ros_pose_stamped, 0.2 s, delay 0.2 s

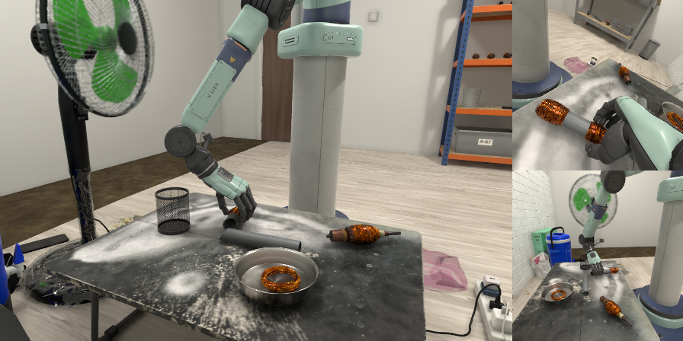R 211 -350 291, -22 14 -97, 54 84 0, 39, tips 15 20 124, 21 73 125, 4 74 126, -13 74 122, -27 77 109. Camera 989 -577 622, -91 33 -26, 34 94 1
pose: {position: {x: 0.2108, y: -0.3496, z: 0.2910}, orientation: {x: -0.278, y: -0.951, z: -0.038, w: 0.126}}
gripper: {position: 0.0387}
thumb: {thumb_x: 0.0153, thumb_y: 0.0200, thumb_z: 0.1245}
index: {index_x: 0.0211, index_y: 0.0734, index_z: 0.1253}
middle: {middle_x: 0.0044, middle_y: 0.0742, middle_z: 0.1256}
ring: {ring_x: -0.0126, ring_y: 0.0743, ring_z: 0.1219}
little: {little_x: -0.0272, little_y: 0.0768, little_z: 0.1094}

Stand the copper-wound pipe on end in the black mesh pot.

pose: {position: {x: 0.2105, y: -0.3497, z: 0.2873}, orientation: {x: -0.279, y: -0.951, z: -0.038, w: 0.125}}
gripper: {position: 0.0201}
thumb: {thumb_x: 0.0169, thumb_y: 0.0445, thumb_z: 0.1184}
index: {index_x: 0.0204, index_y: 0.0580, index_z: 0.1228}
middle: {middle_x: 0.0044, middle_y: 0.0640, middle_z: 0.1236}
ring: {ring_x: -0.0127, ring_y: 0.0634, ring_z: 0.1215}
little: {little_x: -0.0272, little_y: 0.0669, little_z: 0.1095}
